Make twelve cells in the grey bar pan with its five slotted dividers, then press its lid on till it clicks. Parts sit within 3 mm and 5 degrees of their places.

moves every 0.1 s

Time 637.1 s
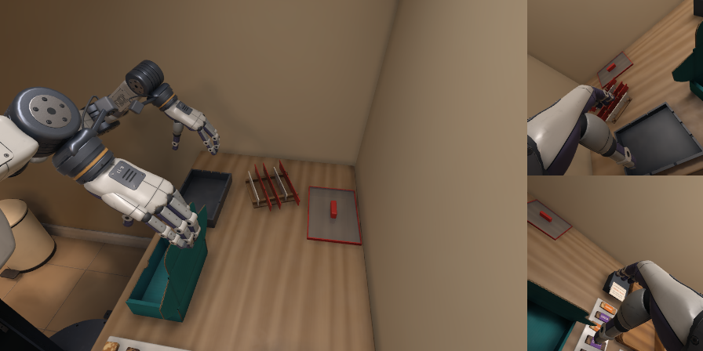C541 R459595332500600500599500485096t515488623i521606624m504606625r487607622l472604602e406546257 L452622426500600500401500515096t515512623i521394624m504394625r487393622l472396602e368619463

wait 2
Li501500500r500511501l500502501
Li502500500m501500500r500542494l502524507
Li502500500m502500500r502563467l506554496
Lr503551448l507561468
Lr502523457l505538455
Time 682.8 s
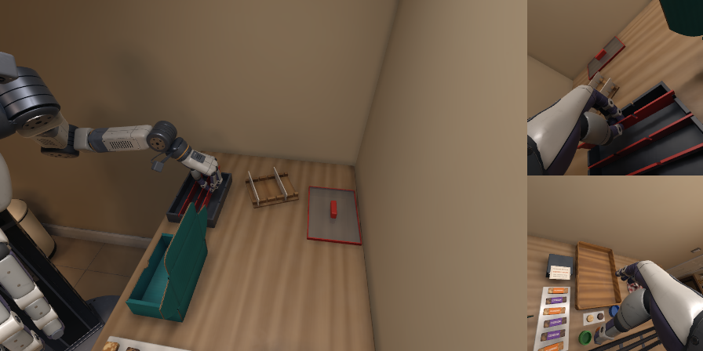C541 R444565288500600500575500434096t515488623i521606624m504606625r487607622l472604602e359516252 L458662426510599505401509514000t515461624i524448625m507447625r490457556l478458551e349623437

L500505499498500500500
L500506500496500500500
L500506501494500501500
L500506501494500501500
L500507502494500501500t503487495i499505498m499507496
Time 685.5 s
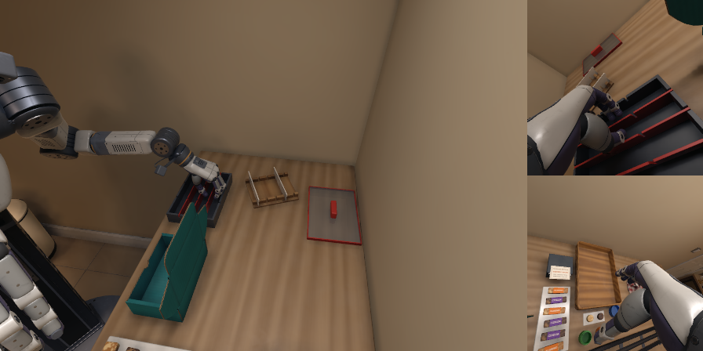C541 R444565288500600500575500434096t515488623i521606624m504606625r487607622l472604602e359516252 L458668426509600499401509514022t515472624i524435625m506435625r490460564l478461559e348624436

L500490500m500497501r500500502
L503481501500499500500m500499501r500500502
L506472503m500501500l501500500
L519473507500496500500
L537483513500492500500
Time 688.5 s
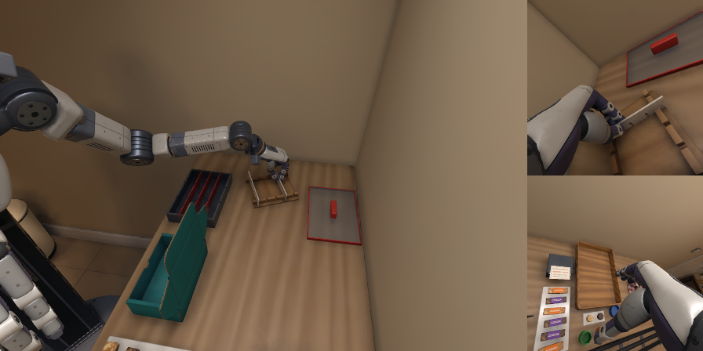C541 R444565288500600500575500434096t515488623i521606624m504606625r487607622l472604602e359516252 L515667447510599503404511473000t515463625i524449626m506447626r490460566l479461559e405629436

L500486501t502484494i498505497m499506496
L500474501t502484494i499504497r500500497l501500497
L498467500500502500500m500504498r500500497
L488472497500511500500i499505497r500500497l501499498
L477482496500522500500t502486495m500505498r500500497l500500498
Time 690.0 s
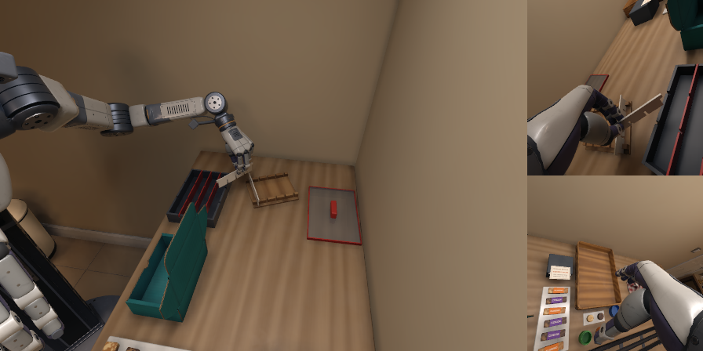C541 R444565288500600500575500434096t515488623i521606624m504606625r487607622l472604602e359516252 L480654441507599492440511579000t515461624i523447625m506447625r490459557l478459551e385615454

L466500494500534501500r500498499
L466500494499533501500
L466501494499533501500
L467502495500532501500
L472502495500528501500
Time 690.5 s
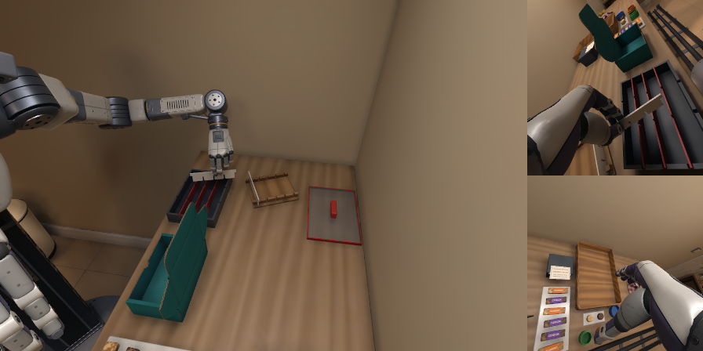C541 R444565288500600500575500434096t515488623i521606624m504606625r487607622l472604602e359516252 L462654437501599489493511599000t515461624i523447625m506447625r490457556l478458551e384611457

L477503496500523501500
L486508497500514501500
L493512498500507500500
hold
L500504500500501500500
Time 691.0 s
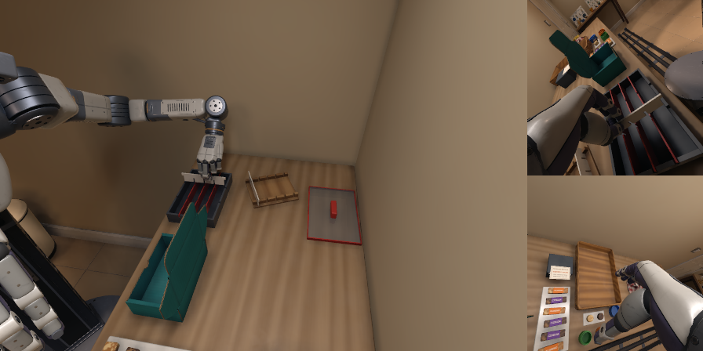C541 R444565288500600500575500434096t515488623i521606624m504606625r487607622l472604602e359516252 L455657436499599489516511598000t515461624i523447625m506447625r490457556l478458551e384610458

hold
L500500500
hold
L499500500500500499500
L499501500501501497500
L498502500502502496500
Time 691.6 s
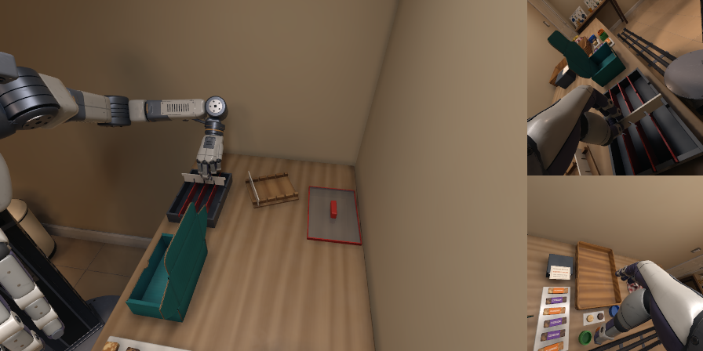C541 R444565288500600500575500434096t515488623i521606624m504606625r487607622l472604602e359516252 L455658436500599490517510598000t515461624i523447625m506447625r490457556l478458551e384610458

L498501500502502496500
L498504500501502496500
L499508500500501496500
L499510500500500496500
L499508500
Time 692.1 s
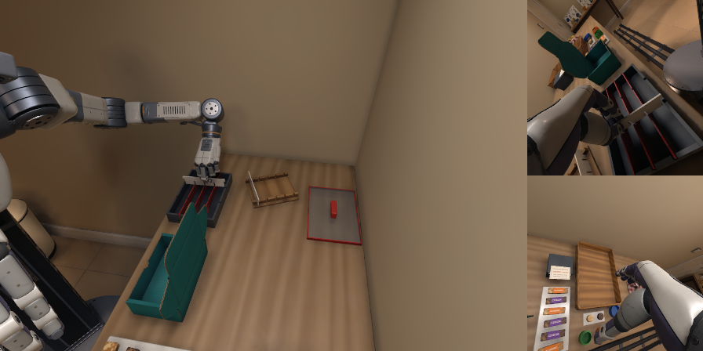C541 R444565288500600500575500434096t515488623i521606624m504606625r487607622l472604602e359516252 L455660436507599492520507598000t515461624i523447625m506447625r490457556l478458551e381612457

L499506500
L499505500500500501500
L500506500500500504500
L502507499501500507500
L503508500501500508500
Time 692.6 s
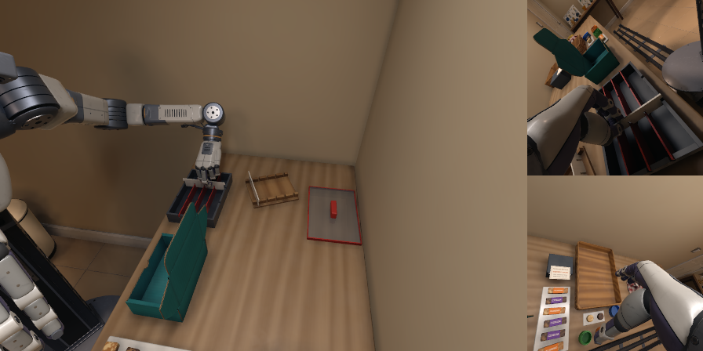C541 R444565288500600500575500434096t515488623i521606624m504606625r487607622l472604602e359516252 L455664436503600492519507598000t515461624i523447625m506447625r490457556l478458551e383612457

L503508500501500507500
L502507500501500504500
L501507499
L500507500500500499500
L499507500499500497500
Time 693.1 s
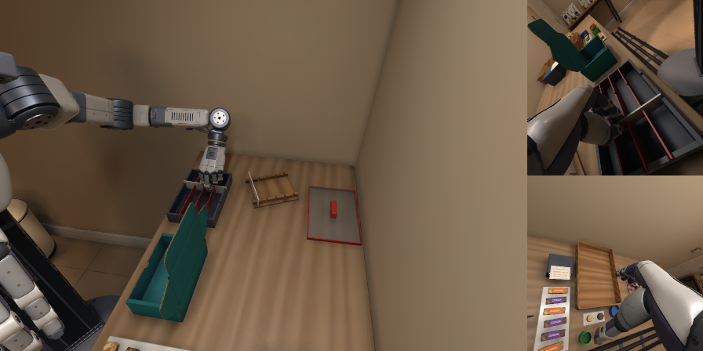C541 R444565288500600500575500434096t515488623i521606624m504606625r487607622l472604602e359516252 L455667436497600493519507598000t515461624i523447625m506447625r490457556l478458551e386612456

L498505500499500497500
L499502500500500498500
hold
hold
Lt501494498i500504499m500503499
Lt499500500i500501500m500501500
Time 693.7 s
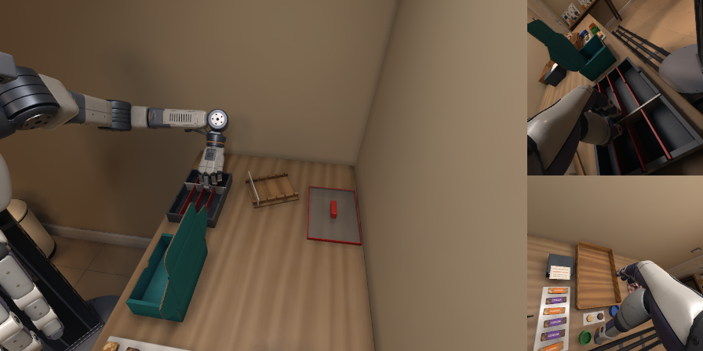C541 R444565288500600500575500434096t515488623i521606624m504606625r487607622l472604602e359516252 L455668436500600493519507598000t515461624i523447625m507448625r490457556l478458551e385613456

Lt500502500i500498500m500498500
Lt500504500i500495500m500496500
Lt500510500i501488500m500488500r500501502l500501501
Lt500510500i500488499m500489500r500503503l501503503
Lt500506500i500487499r500502506l501502505
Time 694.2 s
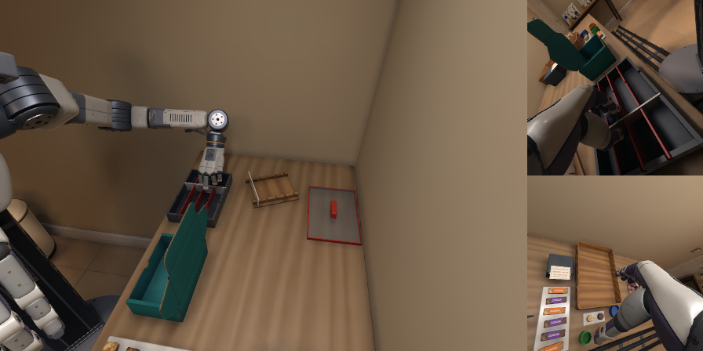C541 R444565288500600500575500434096t515488623i521606624m504606625r487607622l472604602e359516252 L455669436500600493519507598017t515470624i524439625m507437625r490459558l478460552e385613456

Li500490500r500501504
Ll500500502
Lr500500502l500500502
Li500499501
Lr500500502
L500496500i500501501r500500502l500500502
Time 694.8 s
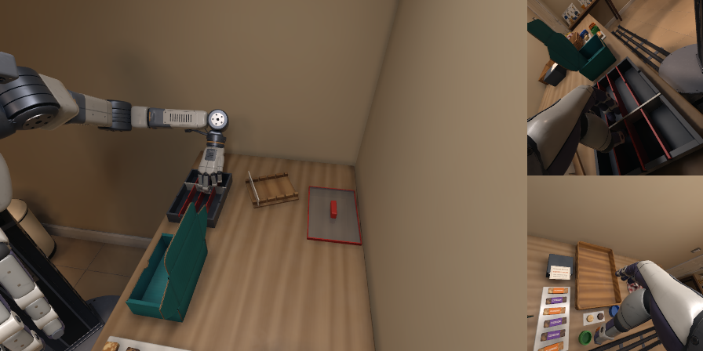C541 R444565288500600500575500434096t515488623i521606624m504606625r487607622l472604602e359516252 L455669436500600493519507598025t515472624i523430625m507435625r490460563l478461557e385613456

L500489500i501502500r500500502
L501480500500498500500i501503500r500500502
L502470500500496500500i500503500l501500501
L507472501500489500500i500503500
L513483502499479500500
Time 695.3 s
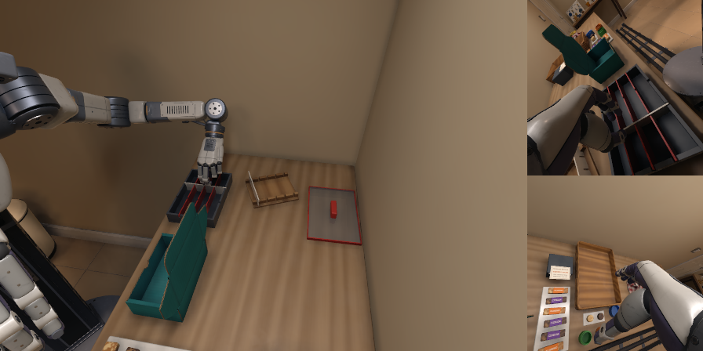C541 R444565288500600500575500434096t515488623i521606624m504606625r487607622l472604602e359516252 L456658436500600493513507599023t515472624i524434626m507435625r490460566l479461559e384611457

L518495503499471500500i500501500
L519500503499468499500e487510493
L520500503500467499500
L520500503499467499500
L520500502499468499500
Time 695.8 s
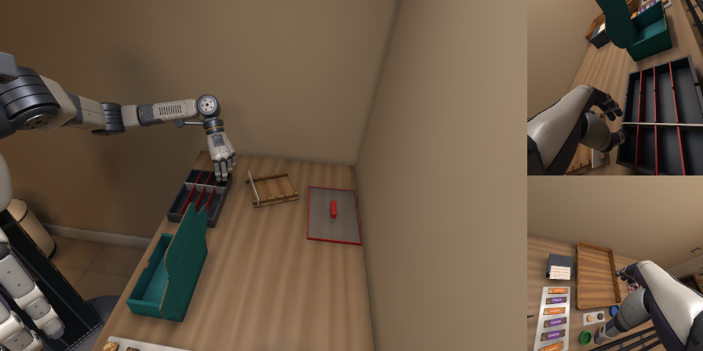C541 R444565288500600500575500434096t515488623i521606624m504606625r487607622l472604602e359516252 L466657438505600493460508591022t515472624i524435626m507435625r490460566l479461559e378616454

L520501503500467499500
L520501502500467499500
L520500502500467499500
L520500502499467499500
L520500503499467499500
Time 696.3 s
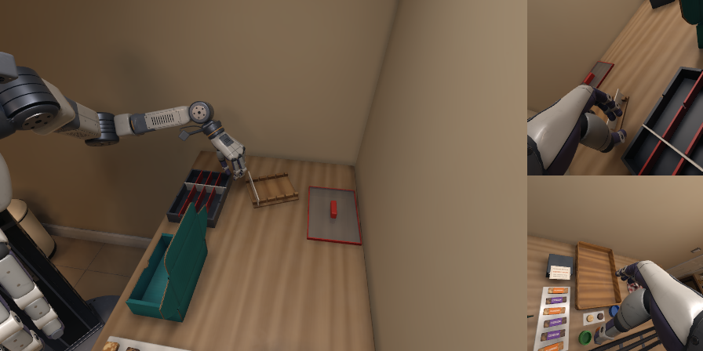C541 R444565288500600500575500434096t515488623i521606624m504606625r487607622l472604602e359516252 L477657439509600496416510554022t515472624i524435626m507435625r490460566l479461559e374622448

L520500503499467500500
L520501502500468500500
L521501502500468499500e512522477
L520500502500468499500e517524472
L518501502500471500500
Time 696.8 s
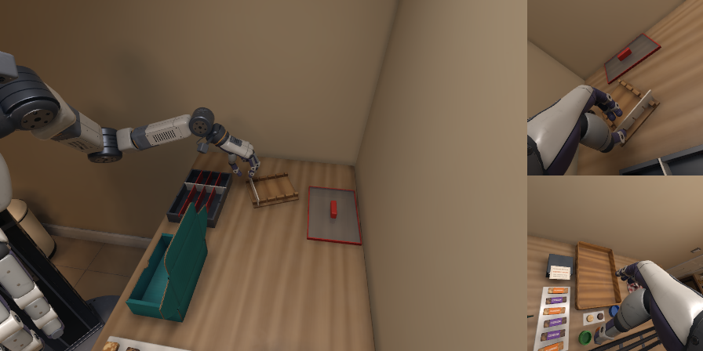C541 R444565288500600500575500434096t515488623i521606624m504606625r487607622l472604602e359516252 L487657440511599500401511501022t515472624i524435626m507435625r490460566l479461559e378631438

L515501502500475500500
L511505501500482500500
L506510501500490500500
L502511500500495500500
hold
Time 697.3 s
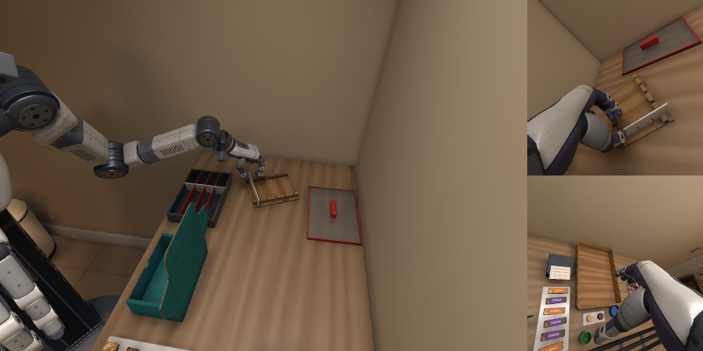C541 R444565288500600500575500434096t515488623i521606624m504606625r487607622l472604602e359516252 L492660441510599503404511473022t515472624i524435626m507435625r490460566l479461559e384637430

L500502500
hold
hold
L500503500t500496500i500505500m500504500
L500507500
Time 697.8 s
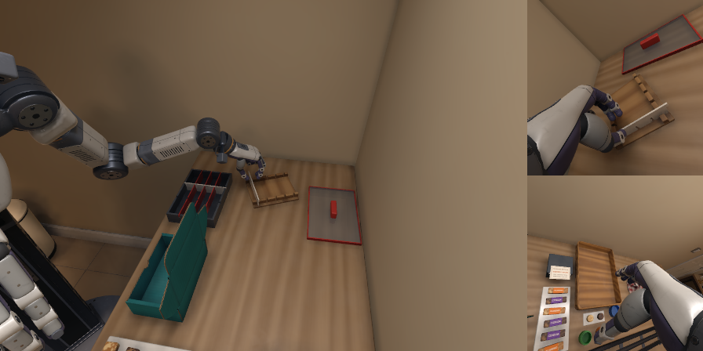C541 R444565288500600500575500434096t515488623i521606624m504606625r487607622l472604602e359516252 L492661441511599503404511473021t515471624i524436626m507435625r490460566l479461559e384637429

L500513500t500496500i500506500m500504500
L500516500t500496500i500506500m500504500
L500514500i500506499m500504500
L500508500t500496500i500506499m500504500
L500503500t500496500i500505500m500504500
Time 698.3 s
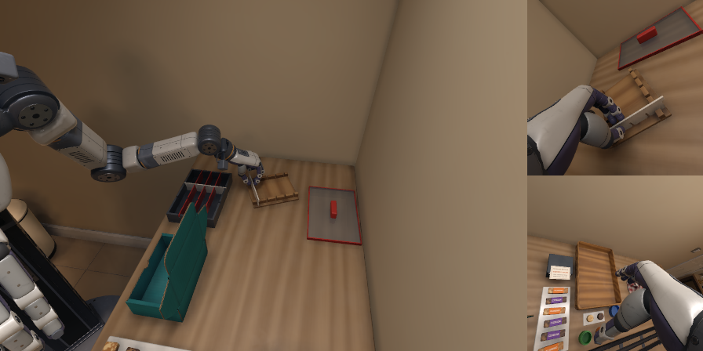C541 R444565288500600500575500434096t515488623i521606624m504606625r487607622l472604602e359516252 L492667441511599503404511473007t515465624i524445625m507442625r490460566l479461559e383638428

Lt500496500m500504500
Lt500496500i500503500m500505500
L500499501t500501500i499501500m500505500
L500493501t500497499i499503499m500500499
L500485500t501491497i498505498m499501498r500500498l500500498
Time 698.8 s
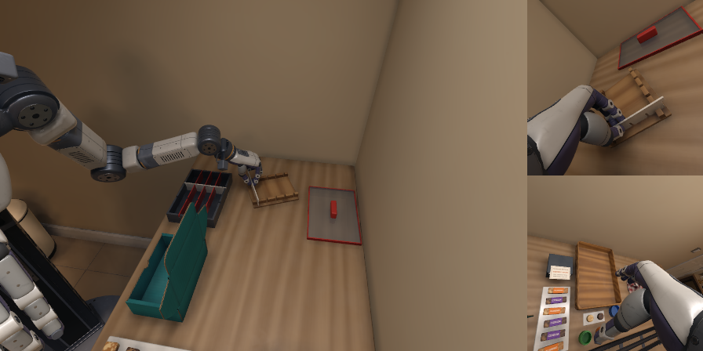C541 R444565288500600500575500434096t515488623i521606624m504606625r487607622l472604602e359516252 L492667441510599503404511473001t515464625i524448626m507448625r490460566l479461559e383638428

L500474500t501484494i498507497m499503497r500500497
L498467499500503500500t501486495l501500497
L492472495500512500500i499507497m500505498r500500497
L485482492500522500500r500500497l501499497
L480492490500529500500
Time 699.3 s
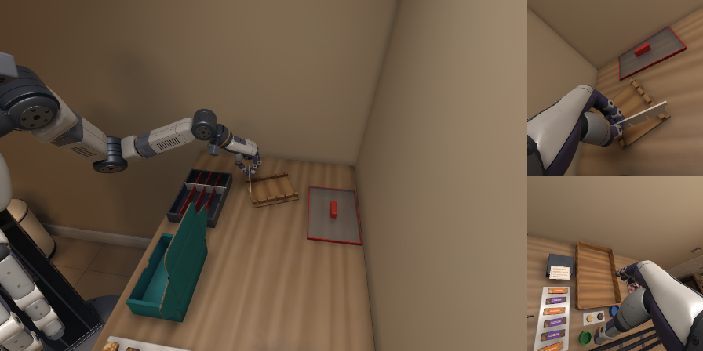C541 R444565288500600500575500434096t515488623i521606624m504606625r487607622l472604602e359516252 L489654439511599502401511488000t515461624i524449625m507446624r490460561l479461556e381634435

L478497489500533500500r500500497l500500498
L477500488500534500500l500500498
L478500488499533500500r500499497l500500498
L478501488499533500500e491483516
L478501488499534500500e496486513
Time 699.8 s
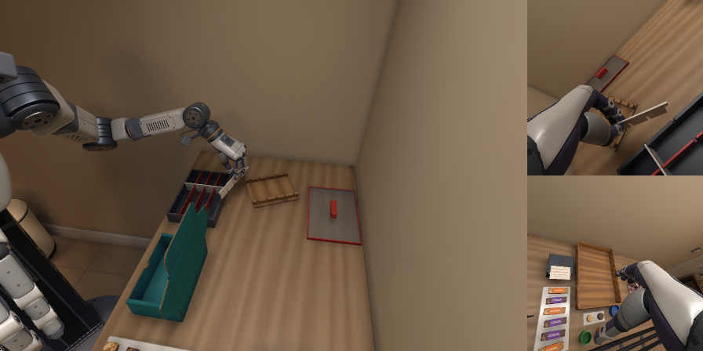C541 R444565288500600500575500434096t515488623i521606624m504606625r487607622l472604602e359516252 L478654433510599496411511543000t515461624i524449625m507446625r491459558l479460552e372623447

L478500488500534500500r499499499l500499499e500487512
L478500488500533501500e504488512
L478501488500533501500
L478501487499534501500t502487496r500499499l500499499
L478500487499534500500
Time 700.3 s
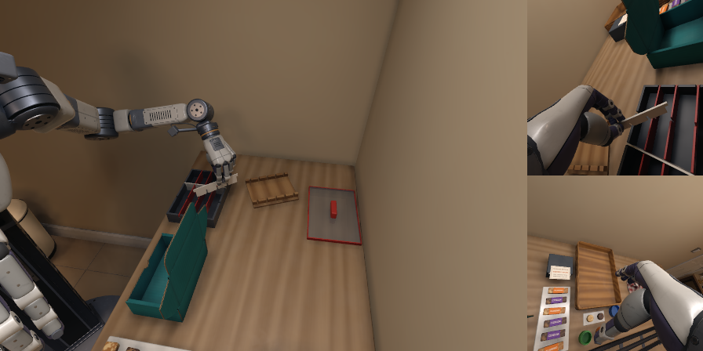C541 R444565288500600500575500434096t515488623i521606624m504606625r487607622l472604602e359516252 L466654426506599491450511586000t515461624i524449625m507446625r490458557l478459551e374617452

L478500488500533500500
L479500488500532500500
L480500488500532501500
L482501490500528501500
L485503492500522501500
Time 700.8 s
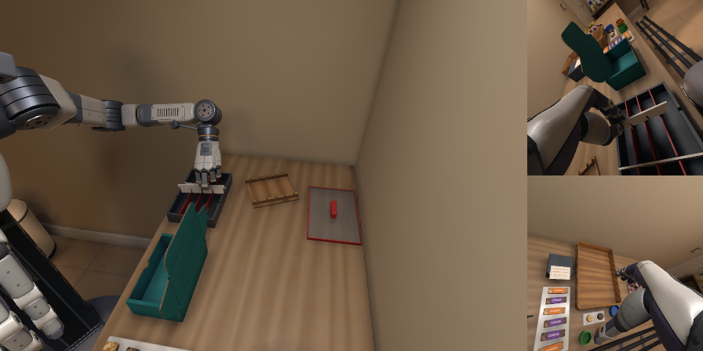C541 R444565288500600500575500434096t515488623i521606624m504606625r487607622l472604602e359516252 L456654420500599489503511599000t515461624i524449625m507446625r490458556l478458551e380613456

L491508495500514500500
L495512497500507500500
L498509499
hold
hold
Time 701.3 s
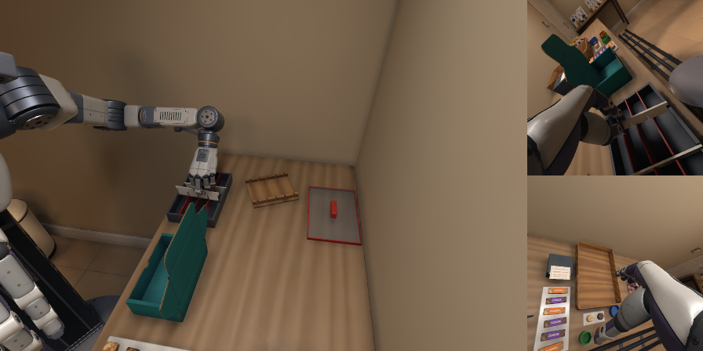C541 R444565288500600500575500434096t515488623i521606624m504606625r487607622l472604602e359516252 L453657419498599489516511598000t515461624i524449625m507446625r490458556l478458551e382613456

L500501500501497501500
L499501499502494500500
L499501499502492500500
L499502499502493500500
L499505500501495499500
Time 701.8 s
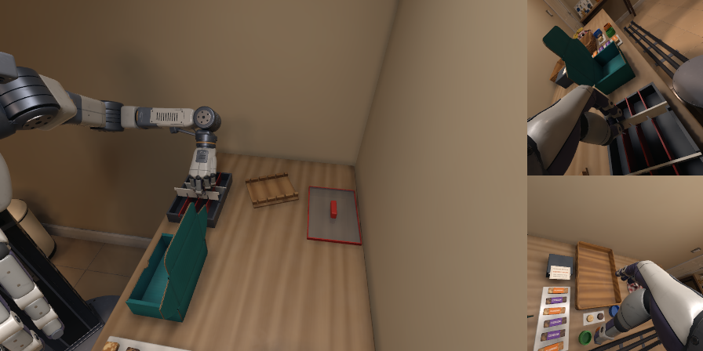C541 R444565288500600500575500434096t515488623i521606624m504606625r487607622l472604602e359516252 L452658419499600492507508599000t515461624i524449625m507446625r490458556l478458551e379613456

L498509500500498497500
L498509500
L499507500
L500506500
L500506500500500502500
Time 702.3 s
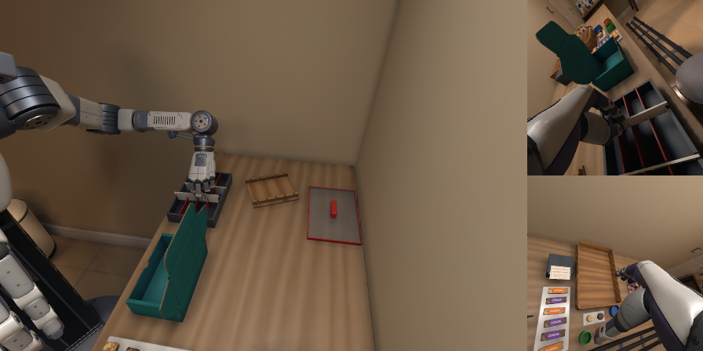C541 R444565288500600500575500434096t515488623i521606624m504606625r487607622l472604602e359516252 L452662419502600492506508600000t515461624i524449625m507446625r490458556l478458551e376615454

L501506500501500505500
L503507500502500507500
L503508499502500507500
L503508499501500506500
L502507500
